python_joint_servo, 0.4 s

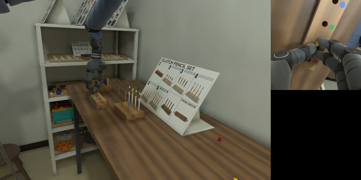R joints 110 9 -119 106 -63 19 -4, 640 70 69, -12 -6 -99, -98 -16 13, 0, tips 0 -11 176, 15 15 179, -15 6 176. Torso joints 629. Base. Camera 178 -846 412, 62 72 -32, 77 -64 5
arm.servo_j([1.914, 0.149, -2.076, 1.851, -1.099, 0.332, -0.077])
arm.gripper.move(0.000)
arm.move_thumb(0.000, -0.011, 0.176)
arm.move_index(0.015, 0.015, 0.179)
arm.move_middle(-0.015, 0.006, 0.176)
torso.move(0.629)
base.move(0.000, 0.000, 0.000)

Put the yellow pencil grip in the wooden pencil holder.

arm.gripper.move(0.005)
arm.move_thumb(0.000, -0.015, 0.176)
arm.move_index(0.015, 0.018, 0.178)
arm.move_middle(-0.015, 0.010, 0.176)
